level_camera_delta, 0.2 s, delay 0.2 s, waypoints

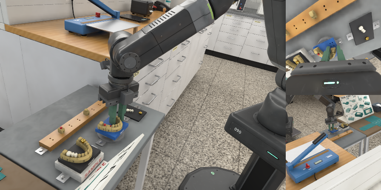R -27 383 511, 0 100 0, 73 0 69, 21. Camera 429, 7 49 87, 99 -14 0

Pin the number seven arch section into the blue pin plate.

R499480500500501500500
